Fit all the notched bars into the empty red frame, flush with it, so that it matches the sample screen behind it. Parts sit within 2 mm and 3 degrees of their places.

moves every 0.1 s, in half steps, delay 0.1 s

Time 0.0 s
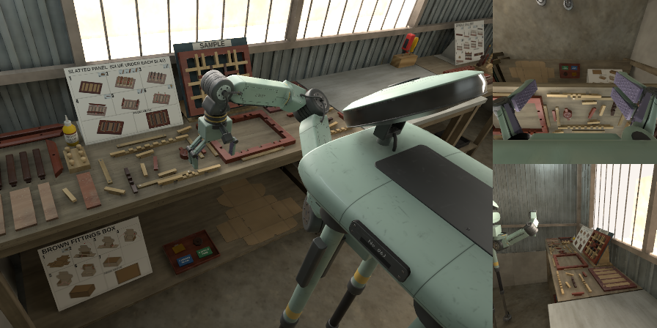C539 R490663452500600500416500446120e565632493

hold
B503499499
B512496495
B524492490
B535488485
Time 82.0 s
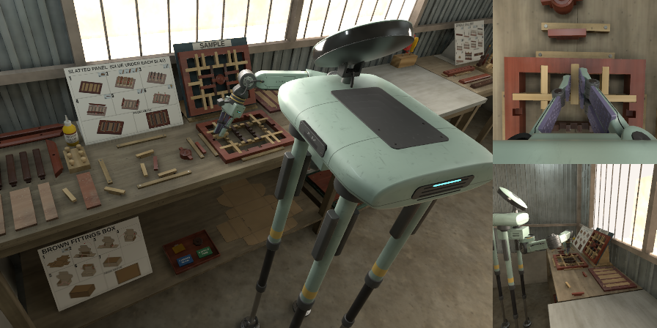C539 R492702548465591477445500584013e604645567

hold
R500506500500502500500
R500510500
R500510500
R500510500
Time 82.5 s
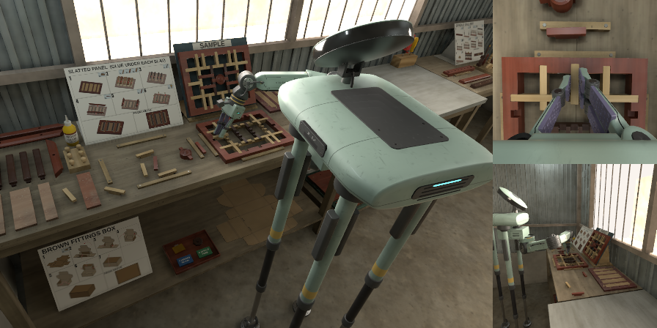C539 R492703548465591477446500584013e604646567

R500510500
R500510500
R500510500
R500510500
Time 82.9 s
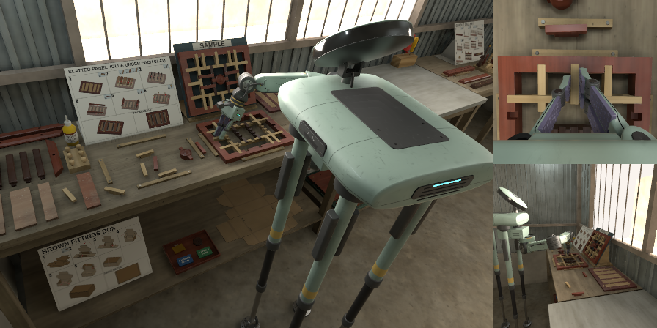C539 R492705548465591477446500584013e604646567

R500514500
R499514502
hold
hold
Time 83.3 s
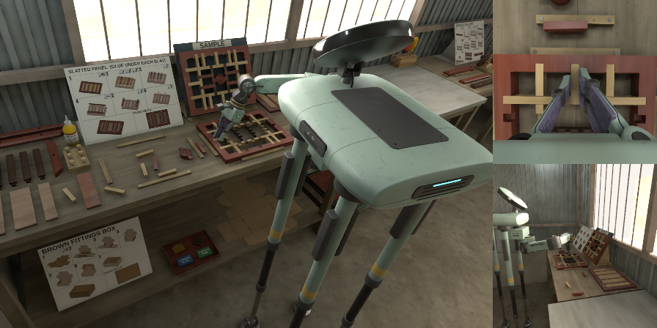C539 R492707548465591477446500584013e604647567

R500502500500500500510
R500502500500500500509
hold
hold
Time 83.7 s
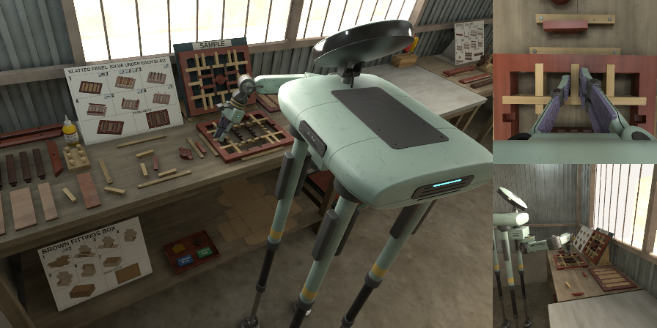C539 R492708548465591477446500584020e604647567

hold
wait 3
R500476500
R494452498
R468448484
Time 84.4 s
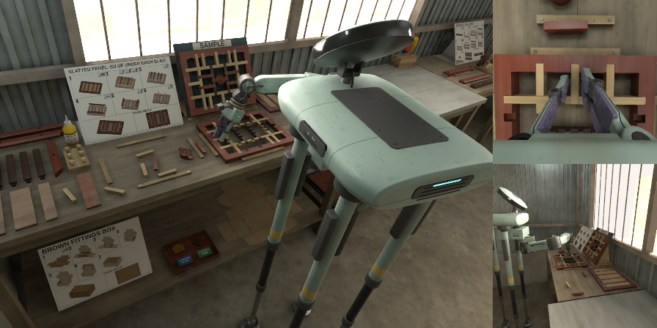C539 R492706548465591477446500584022e604647567

R439456470500498500500
R418470458500496500500
R411482453500496500500e398506524
R409492453500496500500e396514521
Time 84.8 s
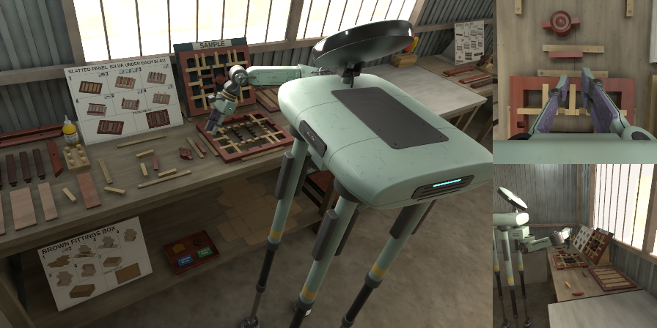C539 R481696542465591477445500583022e592641569

R409496454500496500500
R410498455
R410500455501496503500
R410500457
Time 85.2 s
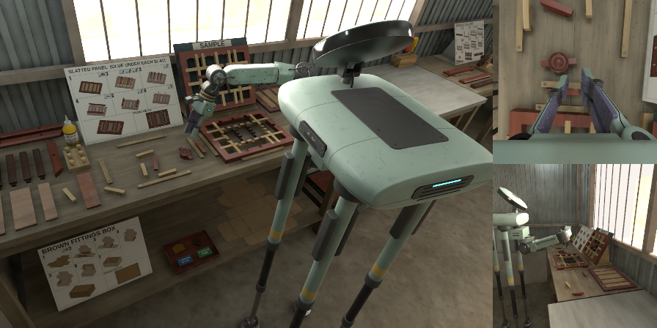C539 R461695532467591476442501582022e569641571

R409500454499496502500
R410502455
R410504455501496503500
R415504459501496503500
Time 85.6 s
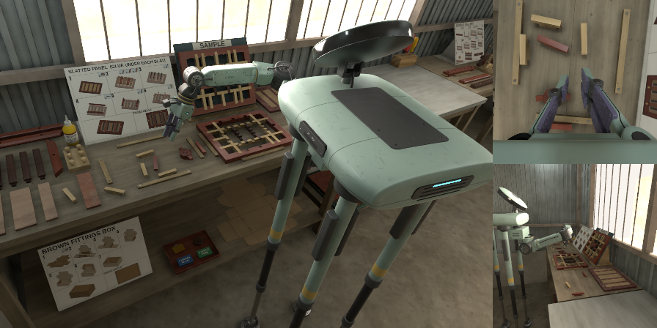C539 R439695521467591474440501580022e542642566

R419506461
R434508467499498502500
R449512476
R467516486
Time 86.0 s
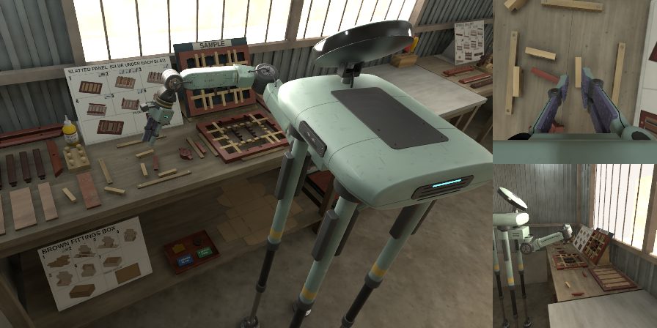C539 R425696513468591473438501578022e530644560

R485518494502500501500
R496512500
R497506501
R500504500
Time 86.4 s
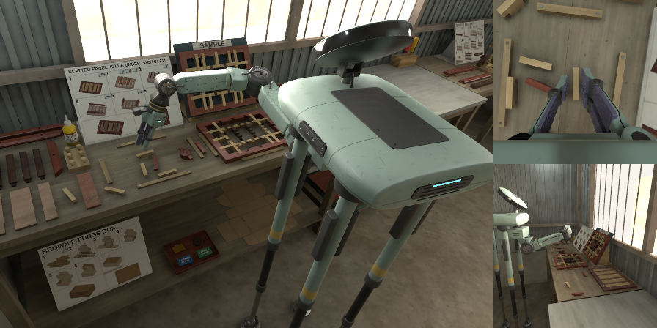C539 R420699511468591474437500578022e525646558

hold
hold
hold
R501512503
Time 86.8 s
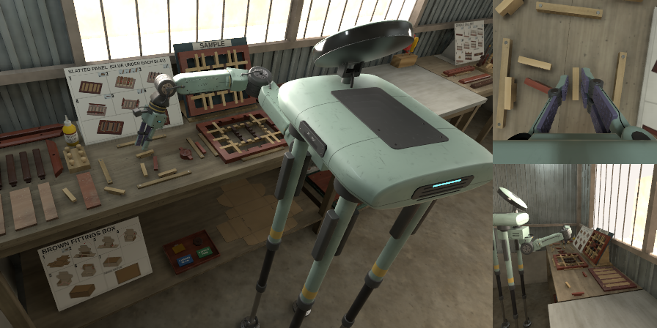C539 R420700511467591474437500578022e525646558

R500526504
R500532504
R502532501
R500526500
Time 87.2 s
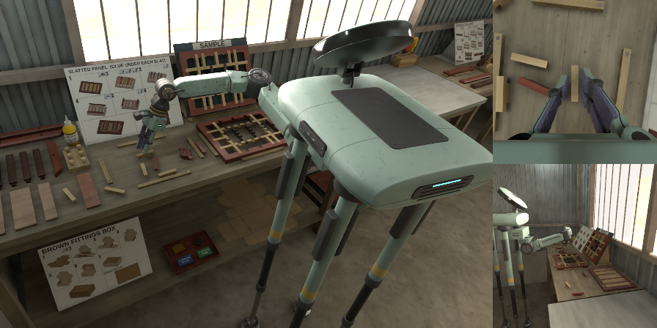C539 R420705512467591474437500578022e525648559

R500516500
R500508500
hold
hold
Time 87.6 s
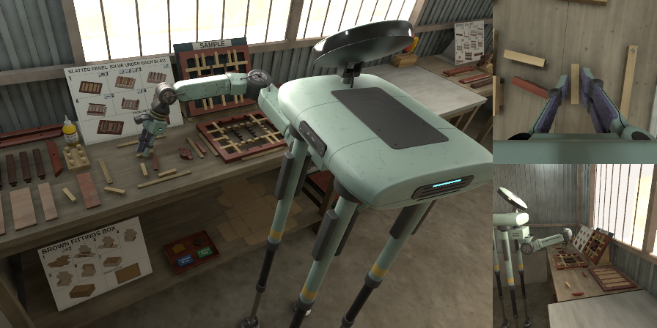C539 R420708512467591474437500578022e525650559

R500500500500500500478
hold
hold
hold
hold
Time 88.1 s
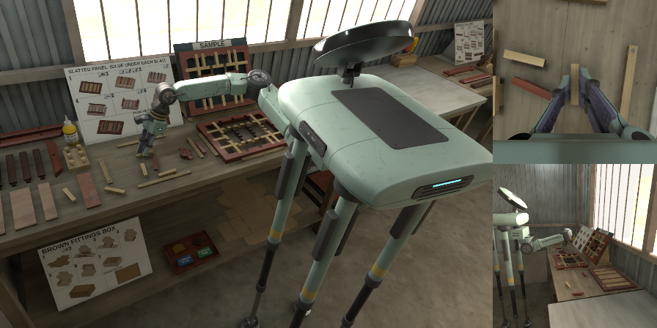C539 R420708512467591474437500578014e525650559

hold
hold
hold
hold
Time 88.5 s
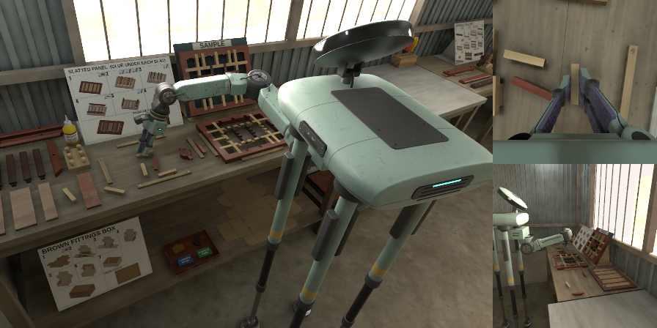C539 R420708512467591474437500578013e525650559

hold
R500474500
R506446502500498500500
R533436510500488500500
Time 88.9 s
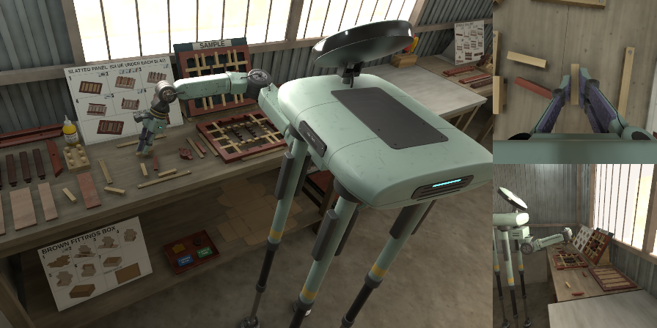C539 R420705512467591474437500578013e525649559

R562442518500476500500
R583458525500468500500
R595476527498464499500
R599490529499462497500
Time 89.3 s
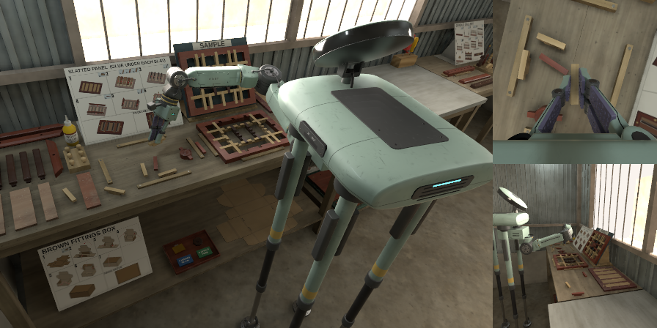C539 R434694516471591469424499565013e535645564

R600496530499460497500
R603498529499458497500
R600500530499460497500
R600502530501460498500
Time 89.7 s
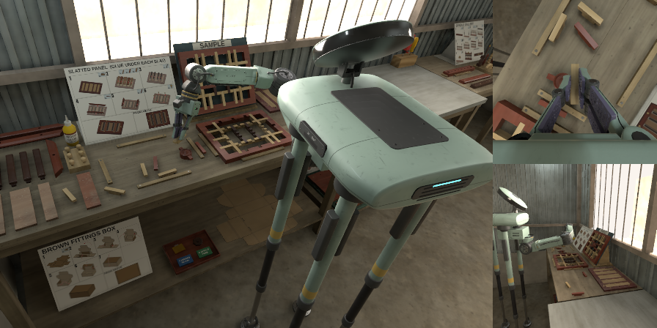C539 R456693522482591462409499541013e551650571

R599502529501460498500e565518515
R599500529499460497500e567514511
R600500530499462497500e561520509
R602502531499460497500e562524507
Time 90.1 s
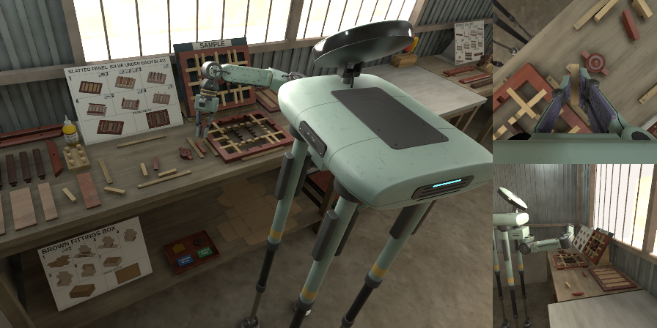C539 R477693529494591458401499514013e566654574

R600502530499460497500
R599502529501460498500
R600502530501460498500e568500494
R600502530501460498500e577460483
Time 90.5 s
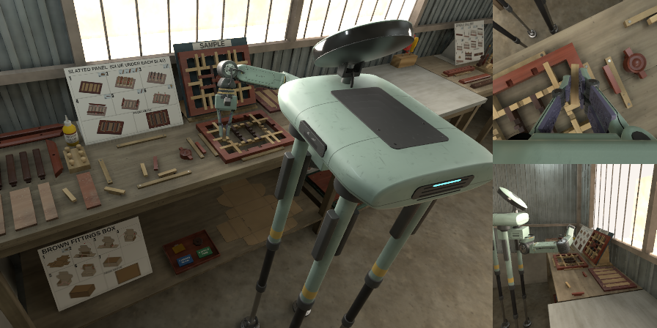C539 R499693535506591459401499485013e580659575

R600502532501460498500e581440474
R598506531499462497500e575452471
R592512528499464497500e571466472
R580516526500470500500e559476473
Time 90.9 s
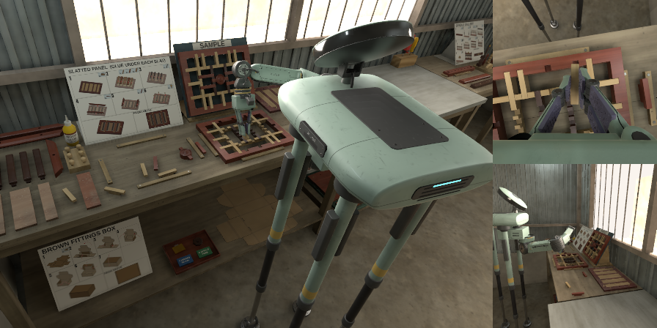C539 R520694542517591462409500458013e597650570

R563520520501478498500e547492481
R538522512501488498500e529498488
R517522505e515492491
R506520502e508486492
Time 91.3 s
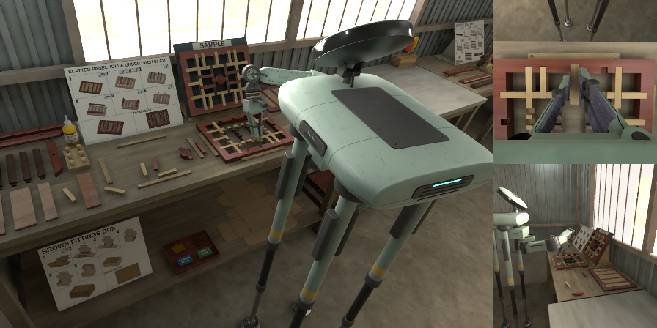C539 R531698546523591465416500446013e608648566

R502516501e502486494
R500510500e502490496
R500506500
R500506500
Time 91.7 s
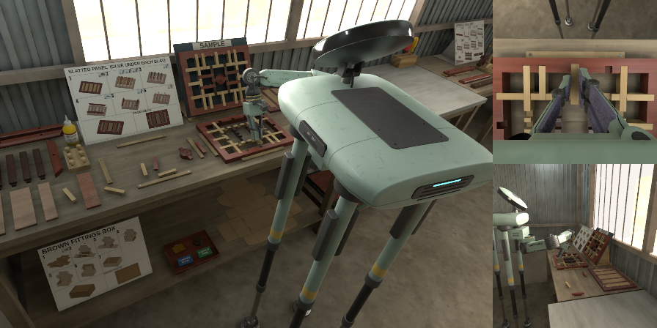C539 R532701546523591465416500446013e608645565

hold
R500502500
R500502500
hold
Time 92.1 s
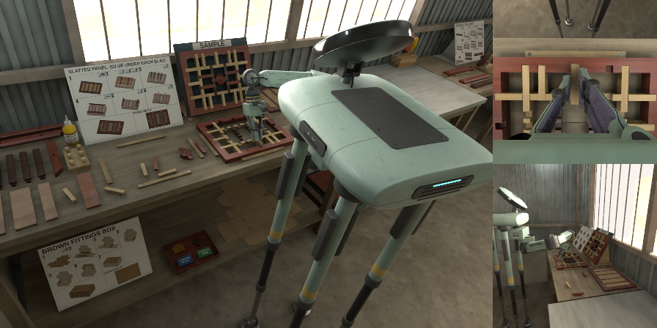C539 R532702546523591465416500446013e608646565

hold
hold
R499504497500498500500
R499508497
R499510497
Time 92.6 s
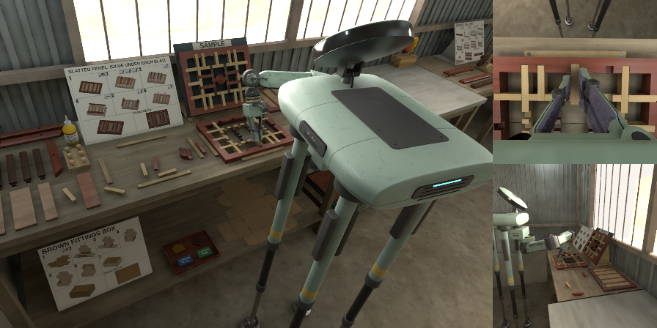C539 R532703546523591465416500445013e608646565

R498510499
R500512500
R500510500
R500510500
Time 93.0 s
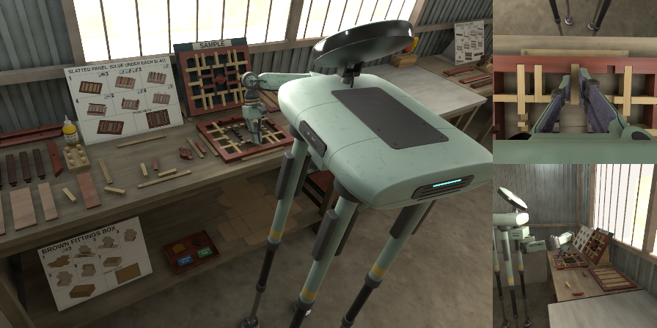C539 R532705545523591465416500445013e608647566

R500510500
R500514500
R500512500
R500504500
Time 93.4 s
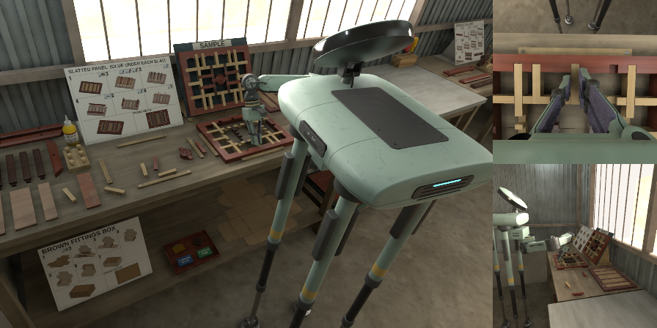C539 R532707545523591465416500445013e608648566

hold
hold
R500502500498500499510
R500502500498500499509
hold
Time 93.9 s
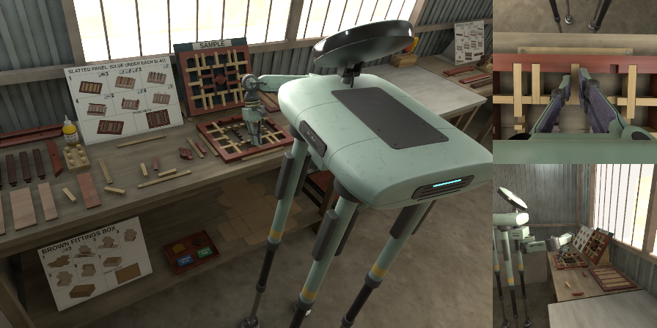C539 R532707545523591465416500445013e608649566

hold
hold
hold
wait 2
R500474500
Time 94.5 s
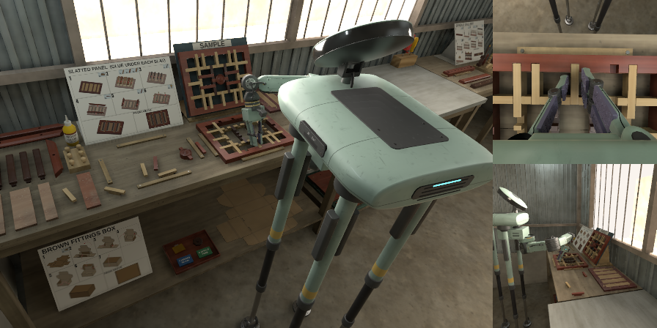C539 R532708545523591465416500445022e608649566

R505450504500502500500
R532446518500512500500e540470472
R561456535500524500500
R578472546500532500500
